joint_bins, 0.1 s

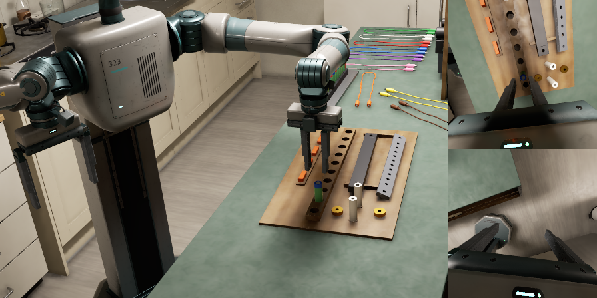R joints 125 70 -107 122 108 -98 51, 457 -394 267, 0 0 -100, 0 -100 0, 128. L joints 83 38 -78 98 -94 99 -4, 628 205 126, -1 0 -100, 89 45 -1, 35. Torso joints 704. Base. Camera 1668 -799 960, -73 50 -47, 61 78 -11

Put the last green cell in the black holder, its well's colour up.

128 128 128 128 128 128 128 255 128 128 128 127 128 128 128 69 128 128 128 128
